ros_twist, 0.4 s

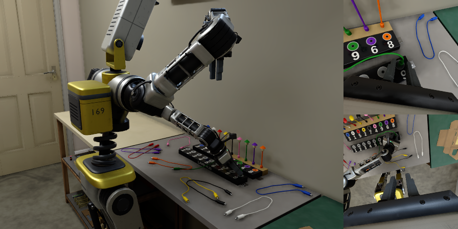R 343 -213 471, 0 0 -100, 0 -100 0, 25. L 497 -205 47, 56 -38 -74, -56 -83 0, 25. Base. Camera -415 -1078 643, 53 81 -27, 84 -55 -1

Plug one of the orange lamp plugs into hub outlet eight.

right_twist: {linear: {x: 0.000, y: 0.000, z: 0.000}, angular: {x: 0.00, y: 0.00, z: 0.00}}
right_gripper: {position: 0.025}
left_twist: {linear: {x: -0.015, y: 0.010, z: 0.041}, angular: {x: 0.08, y: 0.10, z: -0.02}}
left_gripper: {position: 0.025}
cmd_vel: {linear: {x: 0.000, y: 0.000}, angular: {z: 0.000}}
